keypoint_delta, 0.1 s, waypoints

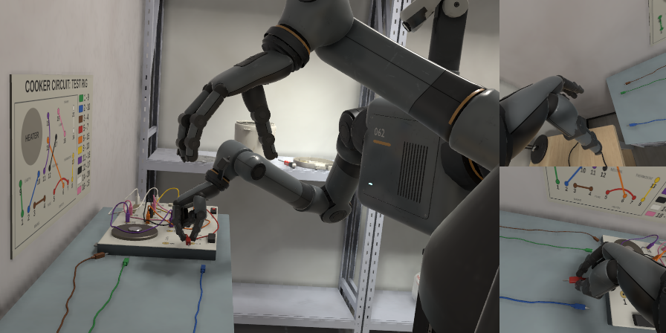R -117 377 1154, 6 91 -42, -97 15 20, 0, tips 16 36 123, 24 57 124, 6 45 63, -14 43 56. L -20 95 665, 0 100 0, 93 0 36, 96, tips 17 13 122, 29 -106 123, 6 -107 125, -18 -107 121. Base. Camera 468, 1 17 99, 100 -8 0

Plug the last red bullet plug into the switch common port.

R481453583524514552523515549t504522492i498480491m500500500r500500500 L499500500501500501501500501 B500500500
